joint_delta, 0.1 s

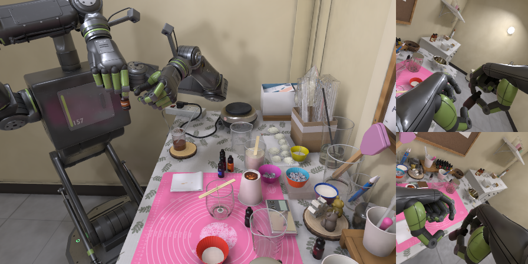R joints 137 13 -91 94 -80 96 -91, 408 12 319, -1 0 -100, 98 -17 0, 6, tips 18 32 107, 18 60 108, 7 45 63, -10 43 56, -22 42 51. L joints 68 49 -37 119 96 -54 77, 412 41 307, -25 -91 -34, -96 27 0, 18, tips 17 -24 106, 17 -70 107, 6 -44 73, -10 -40 65, -21 -39 59. Torso joints 235. Camera 1001 -206 550, -70 52 -49, 62 78 -7

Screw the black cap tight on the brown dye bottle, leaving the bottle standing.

R500499500499500500500494t499502498i501492496m500500500r500500500l500500500 L501482479518455513536499t500499500i500502499m501500500r500500500l500500500
